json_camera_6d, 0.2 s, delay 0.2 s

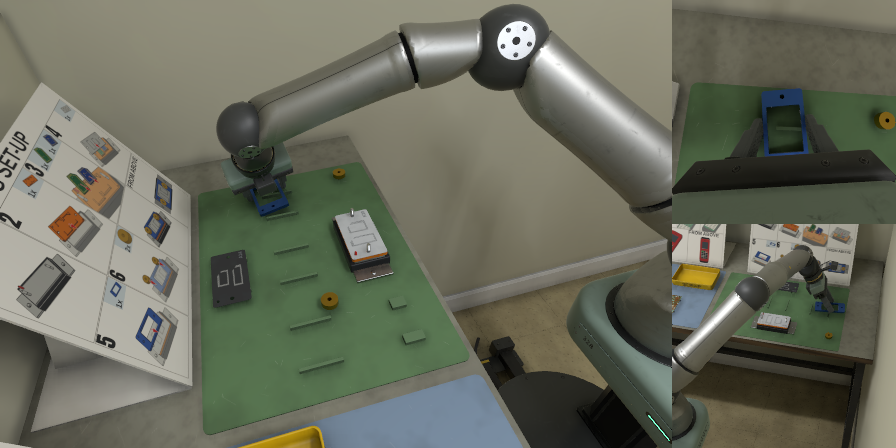R -138 -69 801, -3 29 96, 91 -38 14, 57. Camera 498, -6 -74 -67
{"arm": {"position": [-0.138, -0.069, 0.801], "rotation": [-0.409, -0.878, 0.250, 0.912, -0.384, 0.145], "gripper": 0.057}}

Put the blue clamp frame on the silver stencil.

{"arm": {"position": [-0.126, -0.098, 0.761], "rotation": [-0.396, -0.882, 0.256, 0.917, -0.369, 0.148], "gripper": 0.048}}
